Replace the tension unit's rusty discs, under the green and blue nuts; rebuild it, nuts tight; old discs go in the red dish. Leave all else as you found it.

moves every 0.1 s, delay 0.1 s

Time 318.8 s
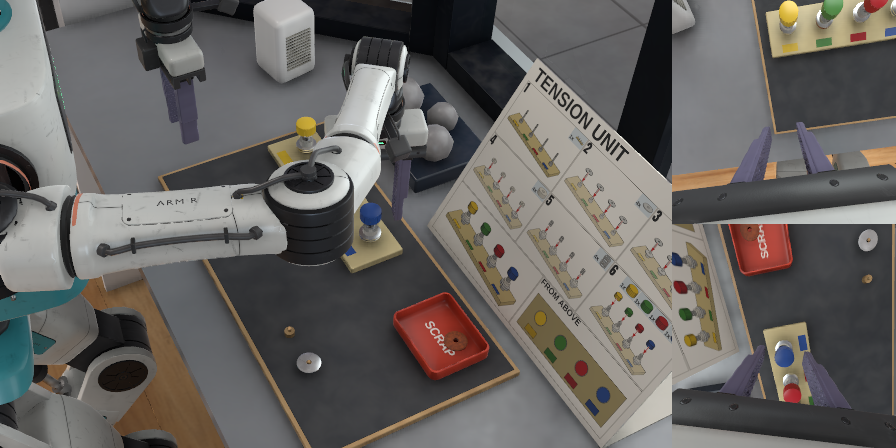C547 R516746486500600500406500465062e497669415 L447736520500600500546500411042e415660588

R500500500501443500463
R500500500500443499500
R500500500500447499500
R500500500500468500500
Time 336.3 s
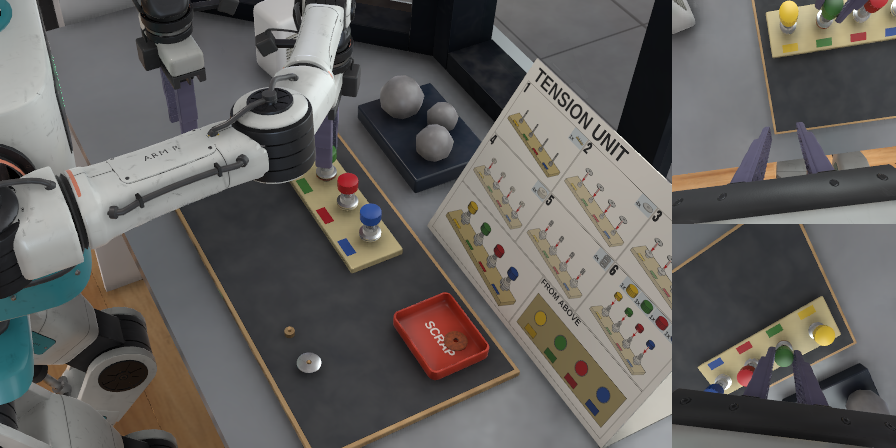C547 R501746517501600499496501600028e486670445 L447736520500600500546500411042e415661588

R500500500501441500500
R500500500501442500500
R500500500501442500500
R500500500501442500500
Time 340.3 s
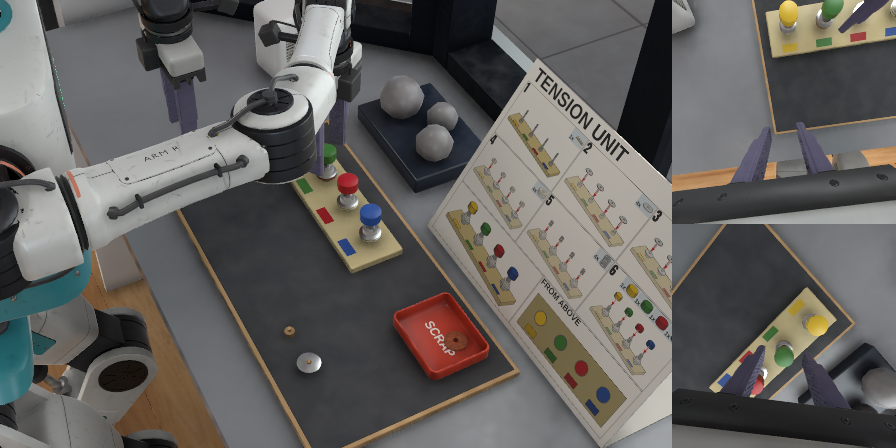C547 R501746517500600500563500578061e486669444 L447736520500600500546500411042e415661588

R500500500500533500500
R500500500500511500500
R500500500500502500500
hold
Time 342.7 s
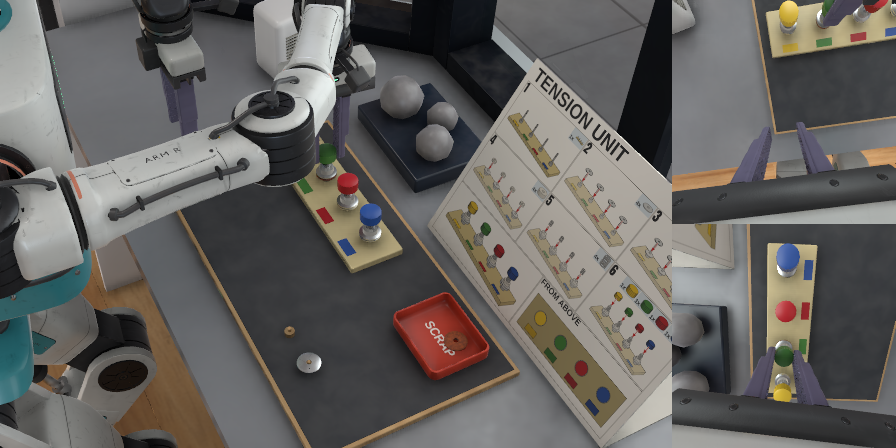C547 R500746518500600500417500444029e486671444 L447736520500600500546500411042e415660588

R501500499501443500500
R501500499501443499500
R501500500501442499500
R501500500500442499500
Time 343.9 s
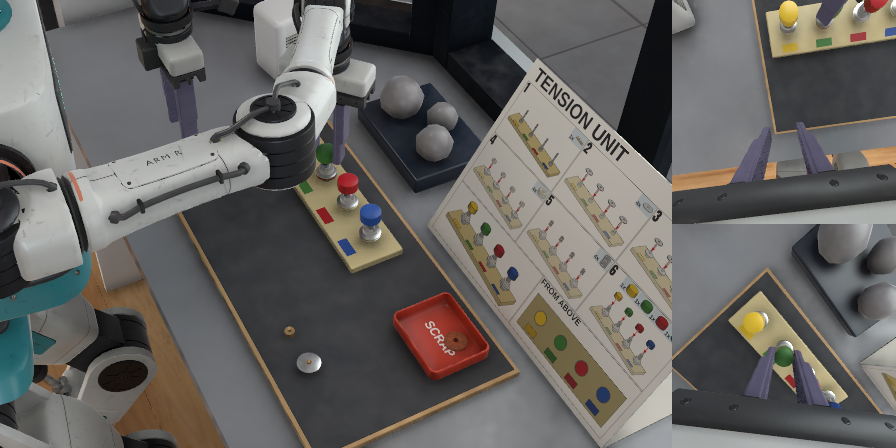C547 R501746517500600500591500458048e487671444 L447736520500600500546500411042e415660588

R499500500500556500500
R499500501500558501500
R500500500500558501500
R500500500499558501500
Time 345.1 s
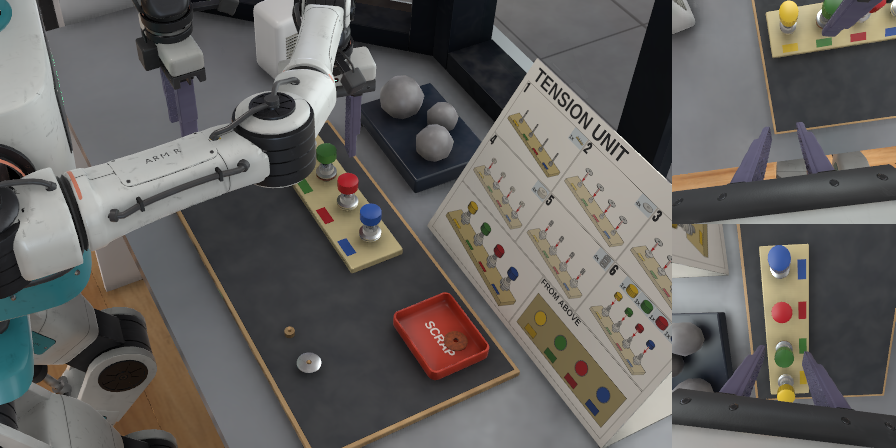C547 R501746517500600500400500494062e487671444 L447736520500600500546500411042e415660588

R500500500499558500500
R501500500499558500500
R500500501500558500500
R499500500500558500500
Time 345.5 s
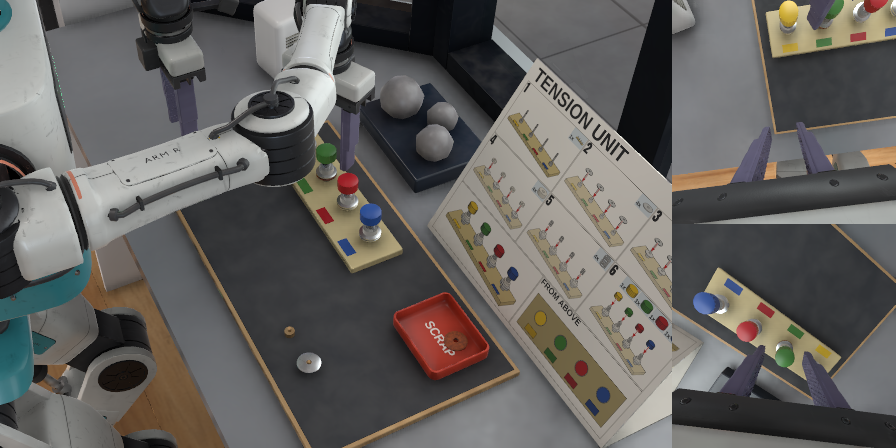C547 R501746517500600500433500574062e487671444 L447736520500600500546500411042e415660588

R500500500500558500500
R500500500500558500464
R500500500499558501500
R500500500499554501500
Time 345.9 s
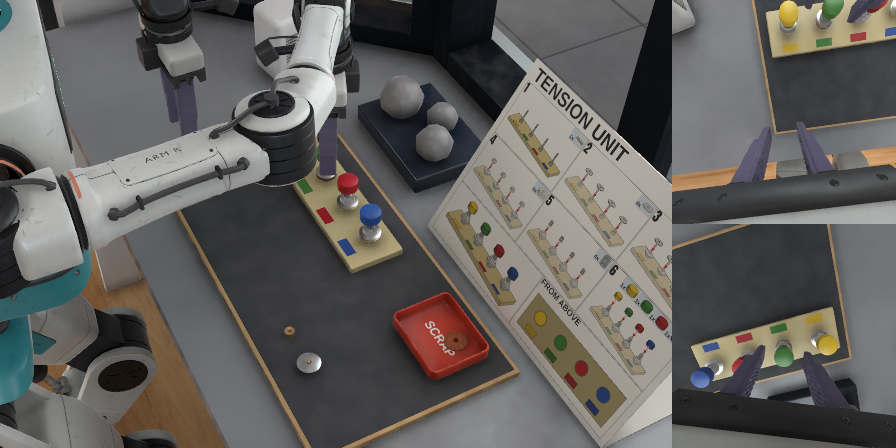C547 R501746517500600500516500599062e487670444 L447736520500600500546500411042e415660588

R500500500500533500500
R500500500500511499500
hold
R501500500500500500500
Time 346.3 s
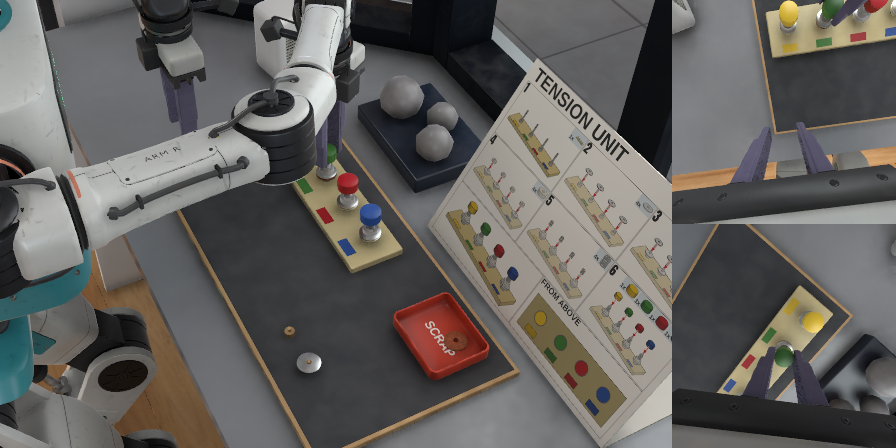C547 R501746517501600500554500584029e487670444 L447736520500600500546500411042e415660588

R501500500500500500495
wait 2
R501499500500475500500
R501499500500450500500
R501499500500442500500
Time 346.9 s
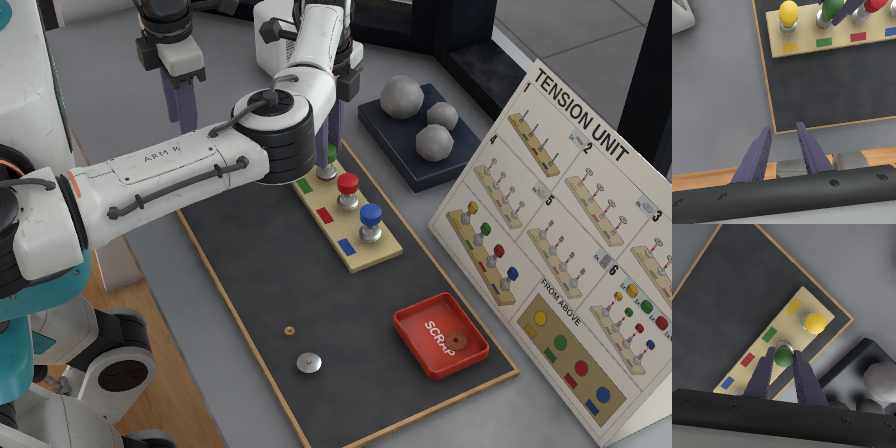C547 R501746517500600500531500595029e487670444 L447736520500600500546500411042e415660588

R501499500501442500500
R501499500501442500500
R501499500501441499500
R501499500501441499500
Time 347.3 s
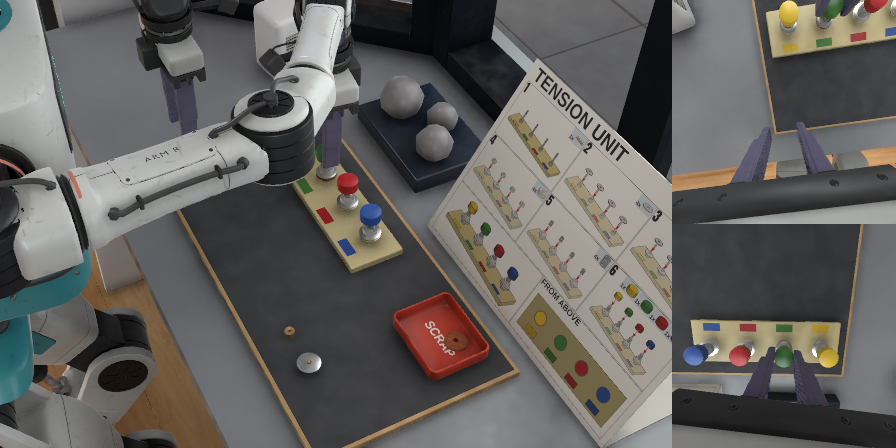C547 R501746517500600499446500584029e486671444 L447736520500600500546500411042e415660588

R501499500501442500500
R501499500501442500500
R501499500501442500500
R500499500501442500500
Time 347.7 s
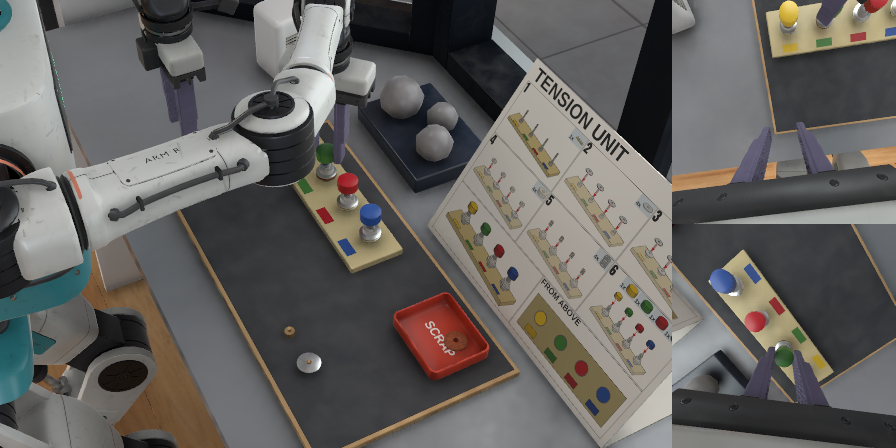C547 R501746517500600500400500509029e487671444 L447736520500600500546500411042e415660588

R500499500500442500500
R500499500500442500500
R501499500501442500500
R501499500501442500500
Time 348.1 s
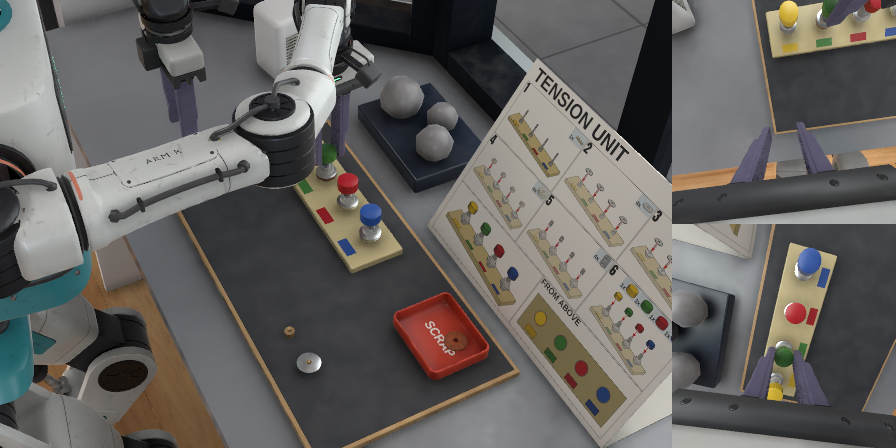C547 R501746517500600500430500428029e487671444 L447736520500600500546500411042e415660588

R501499500501442499500
R501500500501442499500
R500500500501442499500
R500500500501442499500
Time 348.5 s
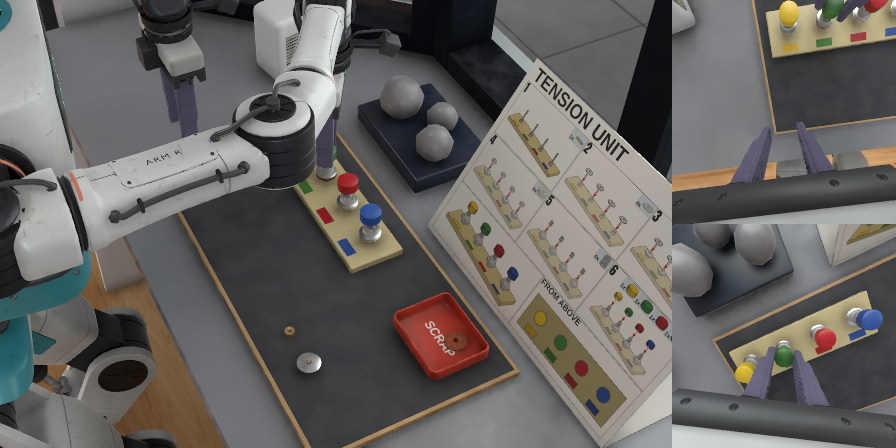C547 R501746517500600500512500401029e487672444 L447736520500600500546500411042e415660588

R500500500501442500500
R500500500500442500500
R500500500500446500533
R500500500501466500500
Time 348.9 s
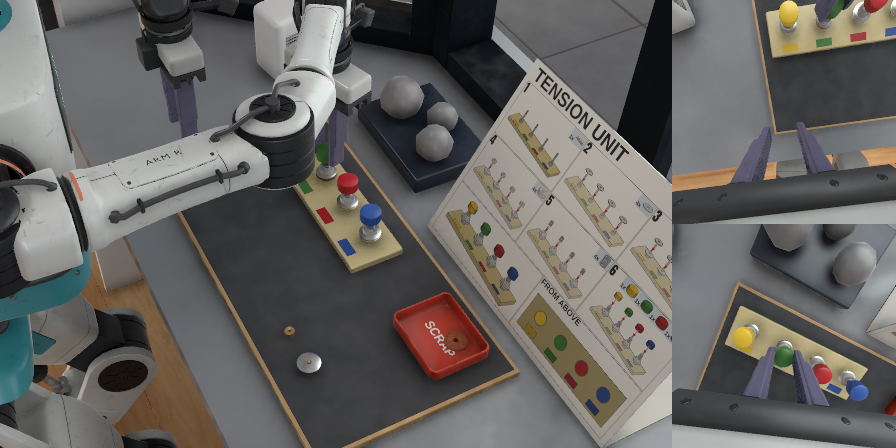C547 R501746517500600500585500447029e486672444 L447736520500600500546500411042e415660588

R501500500501491500500
R501500500500522500500
R500500500499547500500
R499499500499557500500
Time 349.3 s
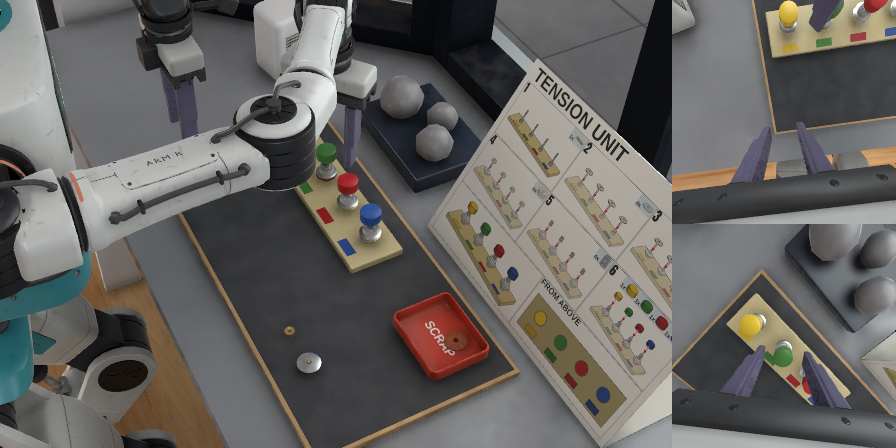C547 R501746517500600500582500442062e487672444 L447736520500600500546500411042e415660588

R499499500500558500500
R500500500500558500500
R500501500500558501500
R500500500500558501500
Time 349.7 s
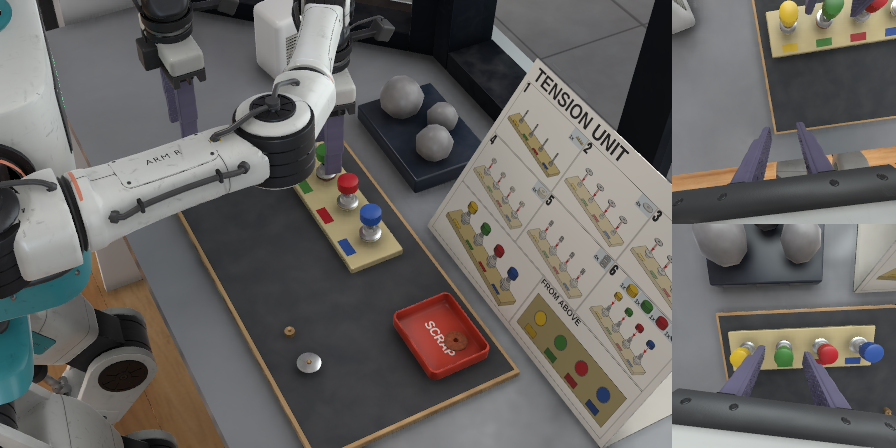C547 R501746517501600500506500400062e487671444 L447736520500600500546500411042e415660588

R500500500500558500500
R500500500500558500500
R500500500500558500500
R500500500499558501500
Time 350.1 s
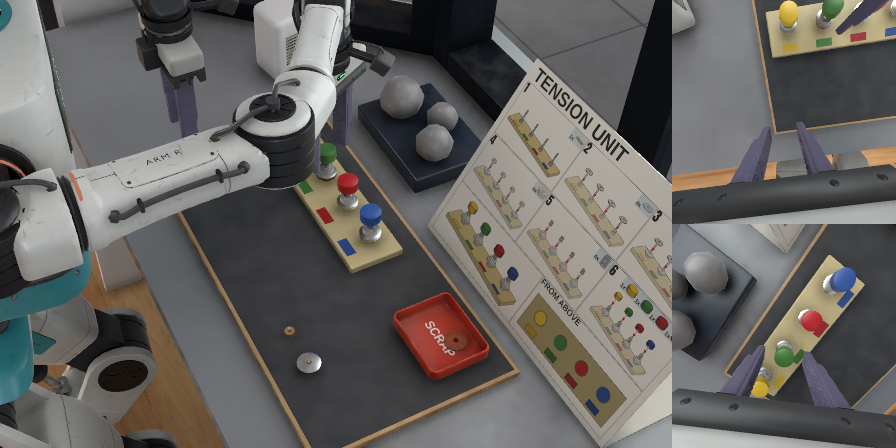C547 R501746517501600500426501433062e487671444 L447736520500600500546500411042e415660588

R500500500500558501500
R500500500500558500500
R500500500499558500500
R499500500499558500500
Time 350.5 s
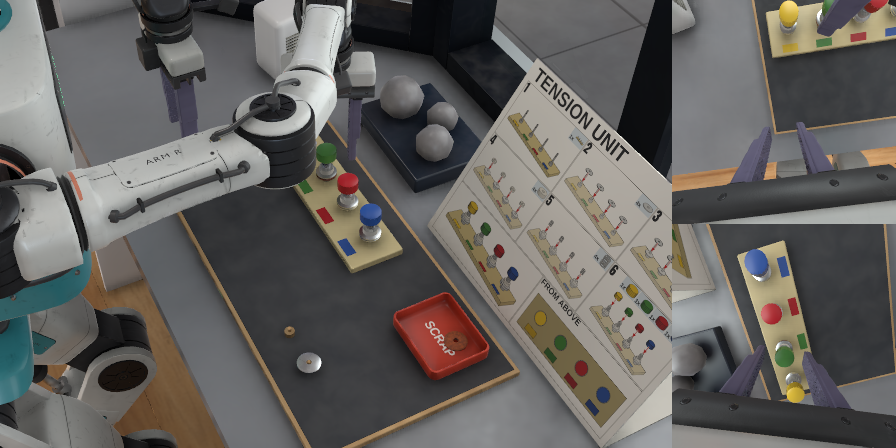C547 R501746517500600500401500516062e487671444 L447736520500600500546500411042e415660588

R500500500500558500500
R500500500500558500500
R500500500500558500500
R500500500500558500500e501494501
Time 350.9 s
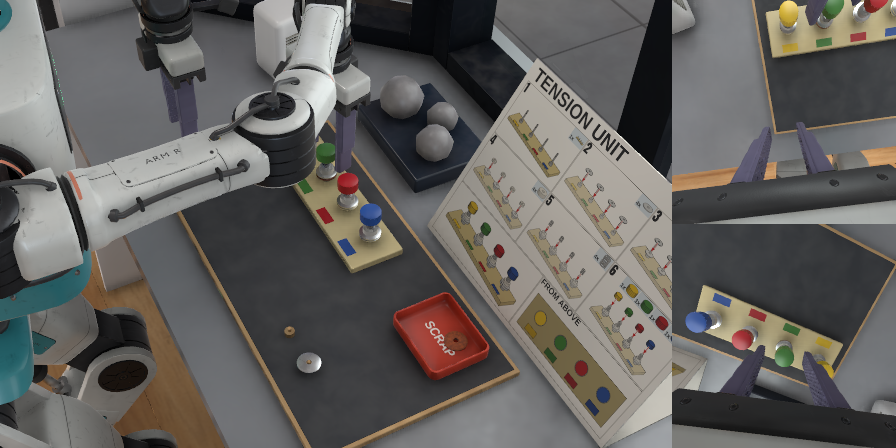C547 R501746517500600500451500587062e487671444 L447736520500600500546500411042e415660588

R501500500500558500500
R500499500499558501500
R499500500499558501463
R500500500499558500500
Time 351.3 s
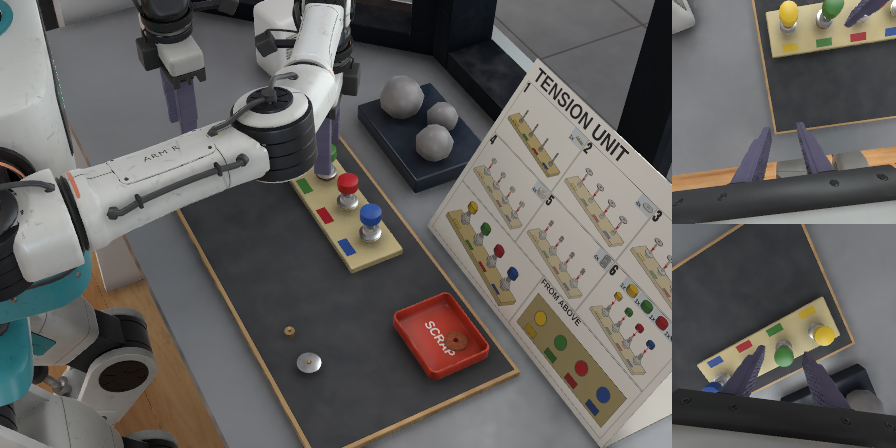C547 R501746517500600500538500592062e486669444 L447735520500600500546500411042e415661588

R500500500500554500500
R500500500500533500500
R501500500500511500500
hold
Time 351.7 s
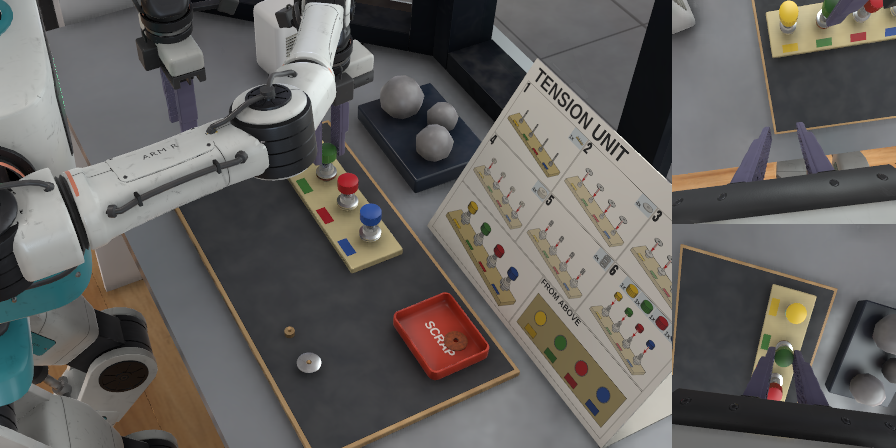C547 R501746517500600500585500552029e486668444 L447736520500600500546500411042e415661588

hold
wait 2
R500500500500475500500
R500500500500450500500
R500500500500443500500
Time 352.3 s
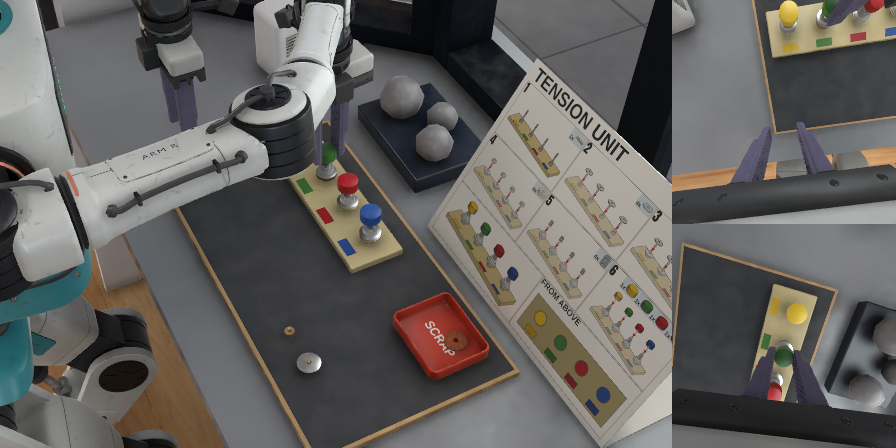C547 R501746517500600500568500573029e486669445 L447736520500600500546500411042e415661588

R501500500501442500500
R501500500501441500500
R501500500501442499500
R501500500501442499500
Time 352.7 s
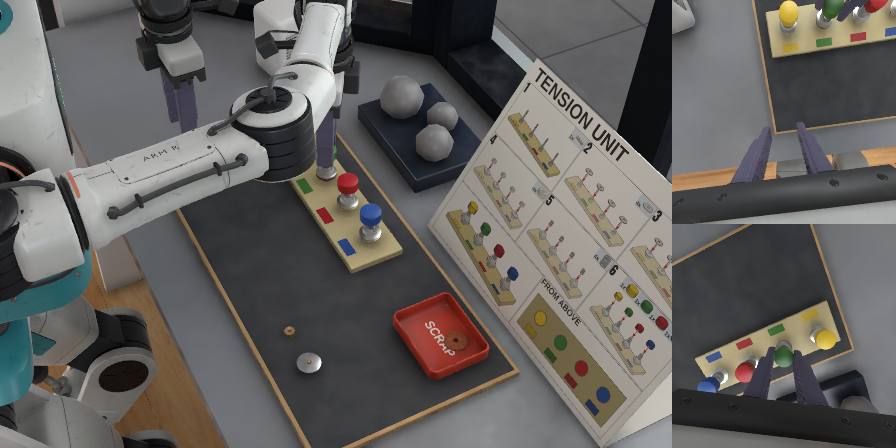C547 R501746517500600500486500599029e486670445 L447736520500600500546500411042e415661588

R500500500501442500500
R500500500501442500500
R500500500501442500500
R500500500501442500500
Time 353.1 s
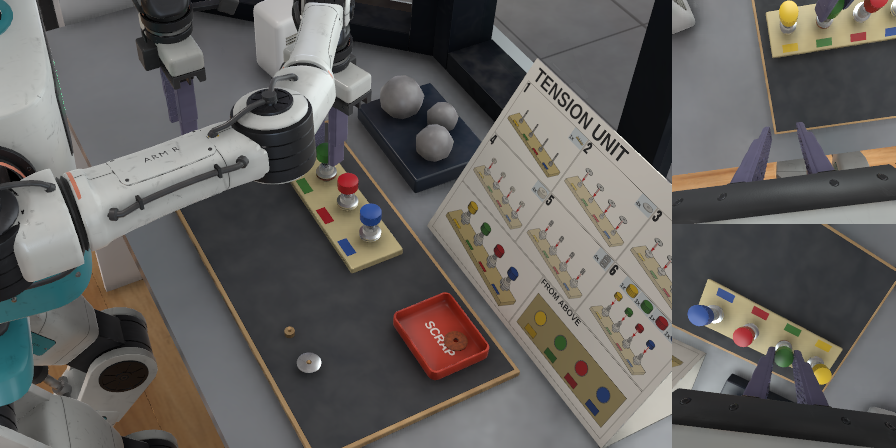C547 R501746517501600500414501551029e487670444 L447736520500600500546500411042e415661588

R500500500500441500500
R500500500500441500500
R500500500500442500500
R500500500500442500500
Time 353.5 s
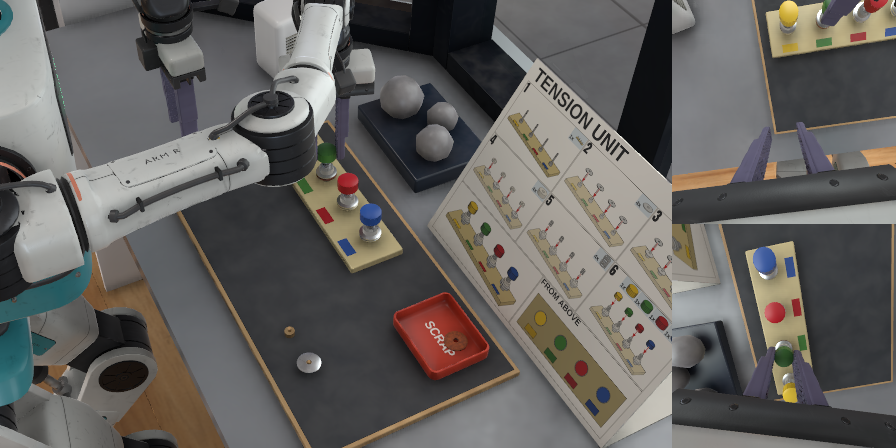C547 R501746517501600500407501464029e487671444 L447736520500600500546500411042e415661588

R501500500500442500500
R501500500501442500500
R501500500501442500500
R501500500500441500500
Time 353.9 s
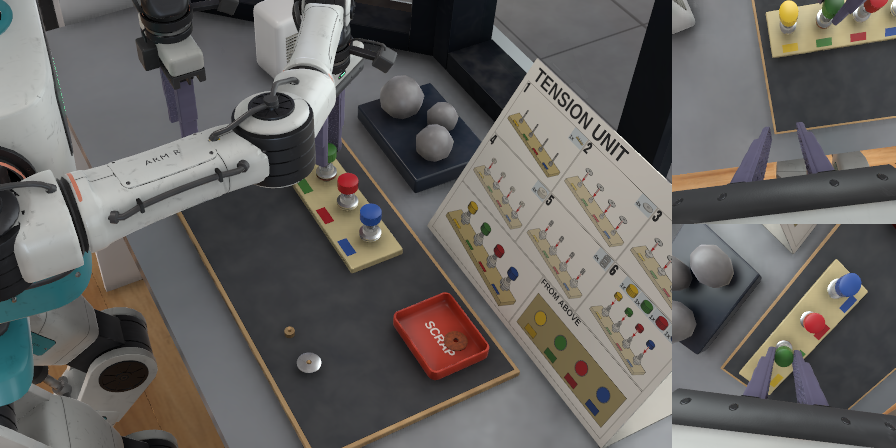C547 R501746517500600500470500405029e487671444 L447736520500600500546500411042e415661588

R501500500501441499500
R501500500501442499500
R501500500501446499533
R500500500500466500500
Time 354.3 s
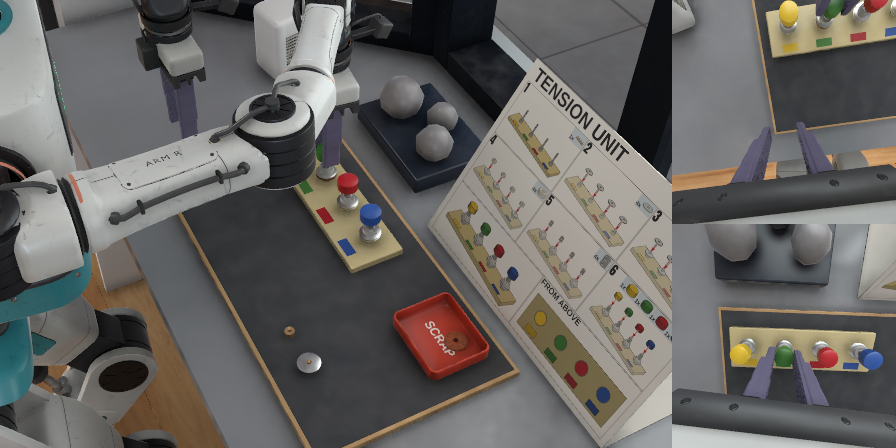C547 R501745517500600500555500417029e487672444 L447736520500600500546500411042e415661588

R500500500500491500500
R500500500500522500500
R501500500500547500500
R500500500500556500500
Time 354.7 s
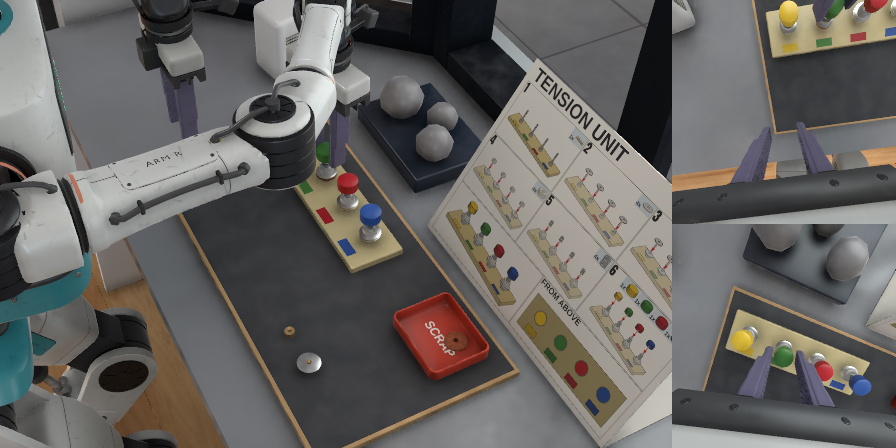C547 R501745517500600500559500419048e487672444 L447736520500600500546500411042e415661588

R499500500500558500500
R499500500499558501500
R500500500499558501500
R500500500500558500500
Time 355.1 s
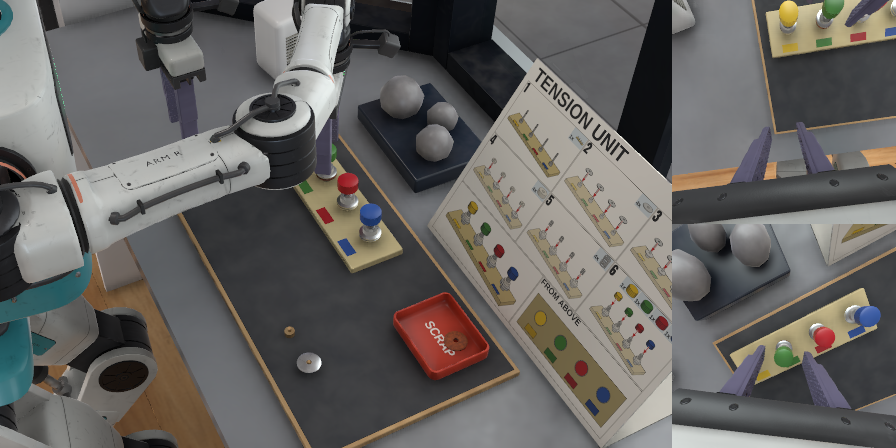C547 R501745517500600500465500407062e487671444 L447736520500600500546500411042e415661588

R500500500500558500500
R500500500500558500500
R500500500500558500500
R500500500500558500500
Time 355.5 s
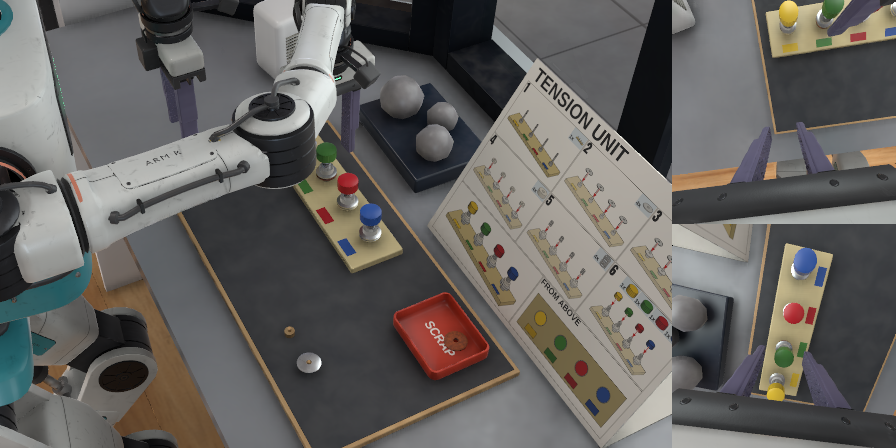C547 R500746517500600500405500469062e487671444 L447736520500600500546500411042e415661588

R500500500500558501500
R500500500500558501500
R500500500499558500500
R500499501499558500500
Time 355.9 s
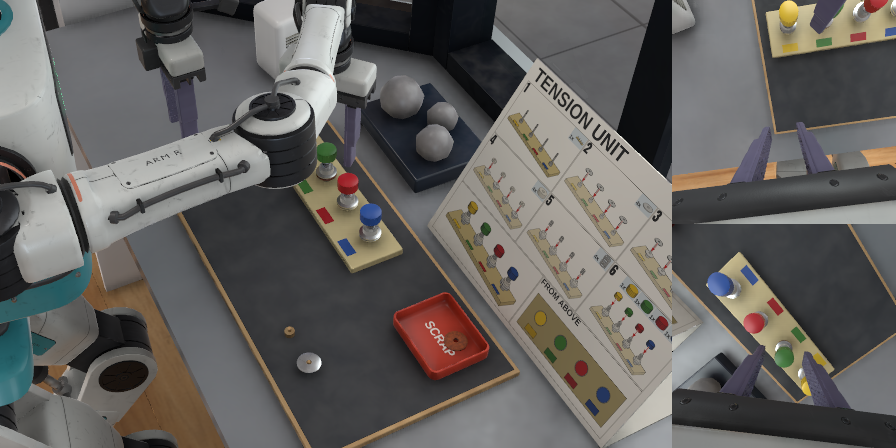C547 R501746517500600500417500555062e487671444 L447736520500600500546500411042e415661588

R500499501500558500500
R500500500500558500500
R500501499499558500500
R500500500499558500500
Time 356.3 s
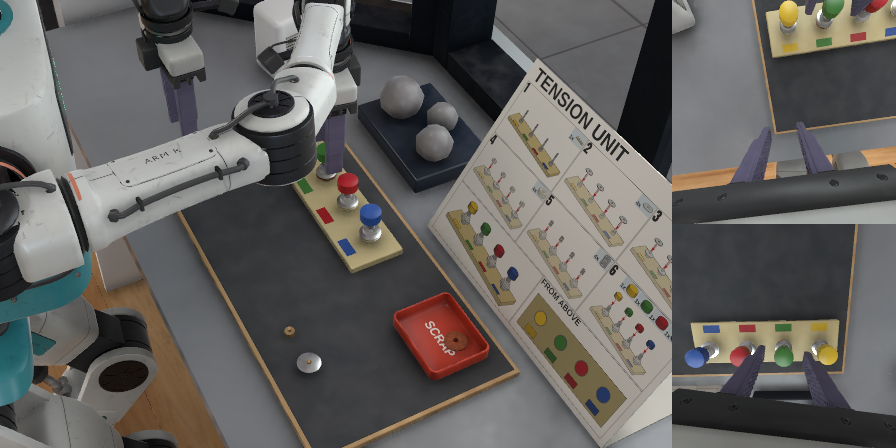C547 R501745517500600500491500600062e487670444 L447736520500600500546500411042e415661588

R500500500500558500500
R500500500500558500500
R500500500500558501464
R500500500500558501500
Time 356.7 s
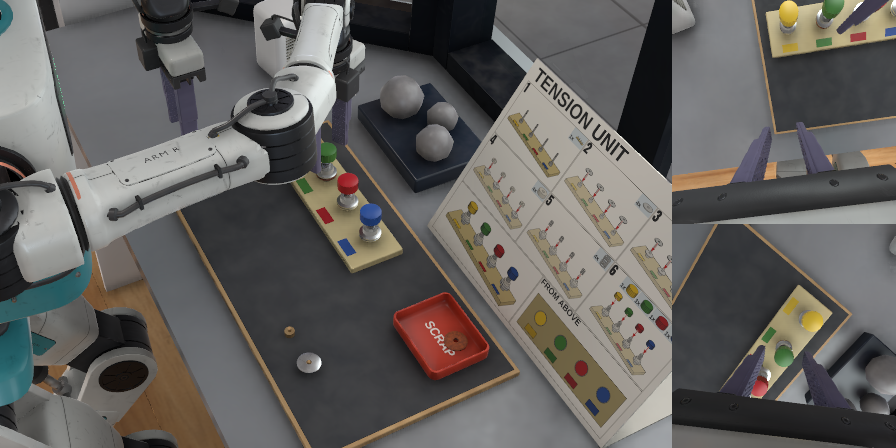C547 R501745517501600500572499569062e487669444 L447736520500600500546500411042e415661588

R500500499499554500500
R500500500499533500500
R500500500500511500500
hold
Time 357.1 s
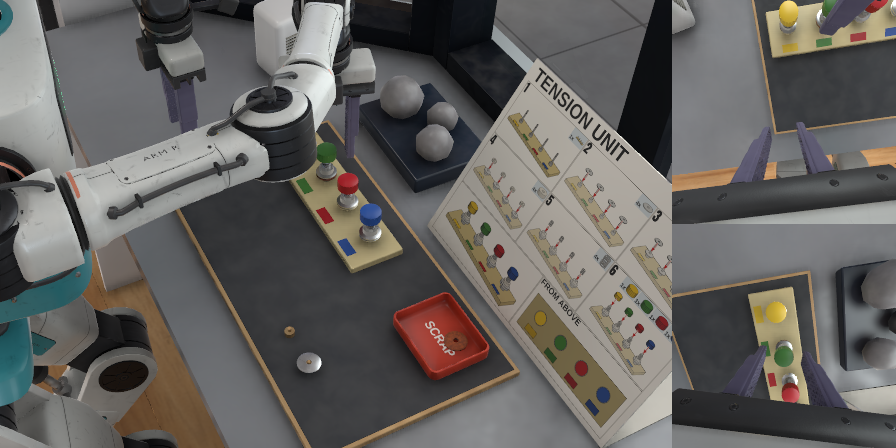C547 R501745517501600500599499513036e487669444 L447736520500600500546500411042e415661588

R501500500500500500500
hold
R500500500500500500496
hold
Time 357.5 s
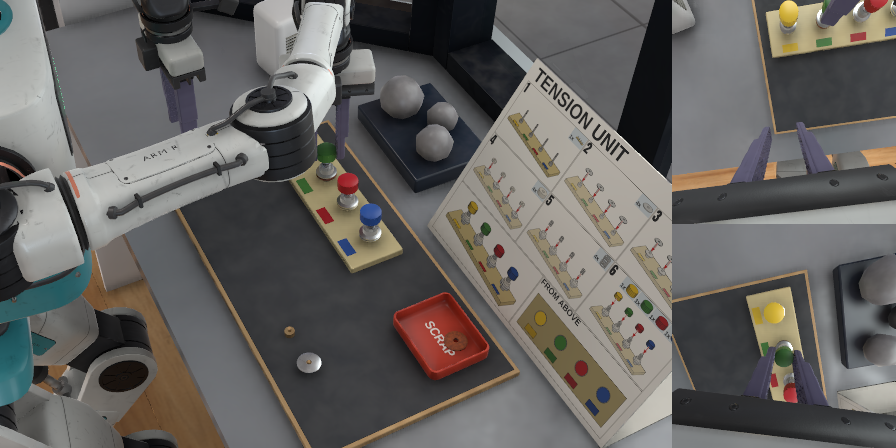C547 R501745517500600500599500512029e487669444 L447736520500600500546500411042e415661588

hold
R500500500500475500500
R500500500500450500500
R501500500500443500500
R501500500501443500500
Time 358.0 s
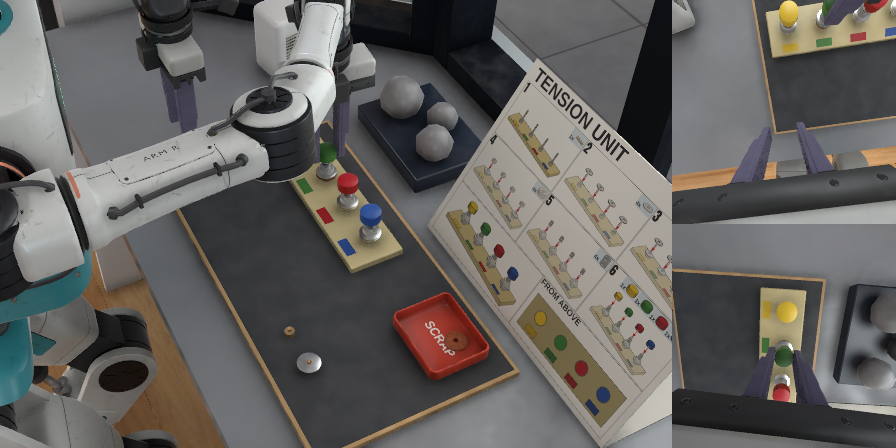C547 R501745517500600500582500558029e486670445 L447736520500600500546500411042e415661588

R501500500501442500500
R501500500501442499500
R501500500501442499500
R501500500501442500500
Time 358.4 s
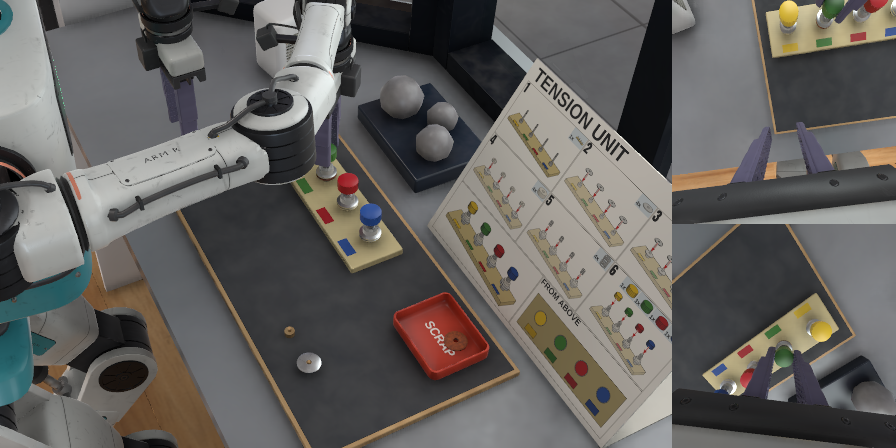C547 R500745517500600500518500598029e487670444 L447736520500600500546500411042e415661588

R501500500501442500500
R501500500501442499500
R501500500501442499500
R501500500501442500500
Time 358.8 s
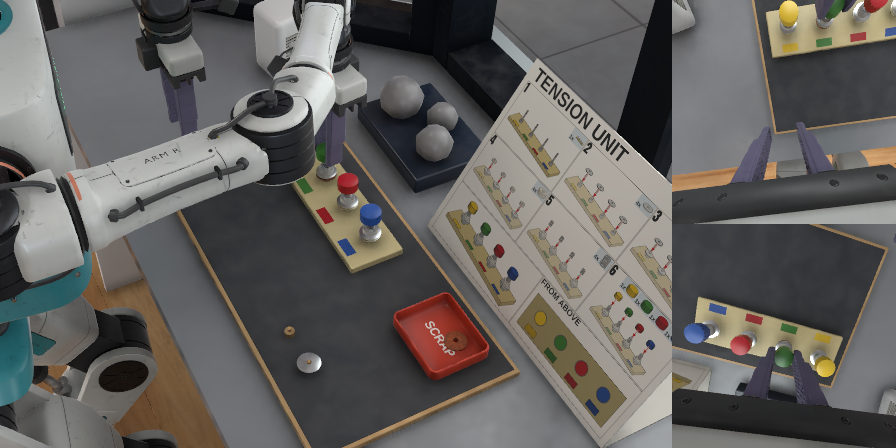C547 R501745517501600500426501568029e487671444 L447736520500600500546500411042e415661588

R501500500501442500500
R500500500501443500500
R500500500500443500500
R500500500500442500500
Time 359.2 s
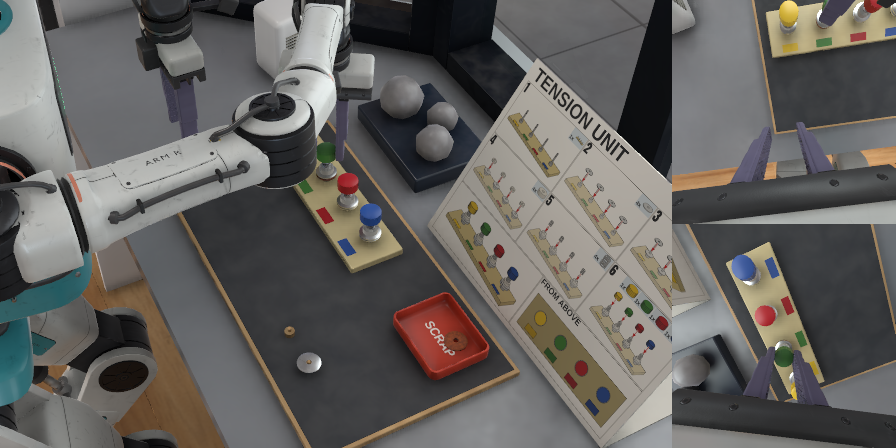C547 R501745517500600500401500486029e487671444 L447736520500600500546500411042e415661588

R500500500500442500500
R500500500500442500500
R500500500501442500500
R500500500501442500500
